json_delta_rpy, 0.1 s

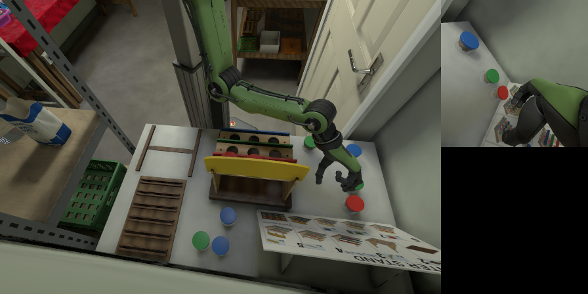R 580 -281 140, 14 -47 -87, 94 35 -3, 56, tips 15 11 124, 24 82 125, 7 82 125, -10 40 66. Base. Camera 473 -637 741, -33 40 -85, 82 57 -6

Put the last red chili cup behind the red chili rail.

{"arm": {"position": {"x": 15.2, "y": 4.6, "z": -8.5}, "rotation": {"roll": 0.0, "pitch": -0.4, "yaw": 0.8}}}
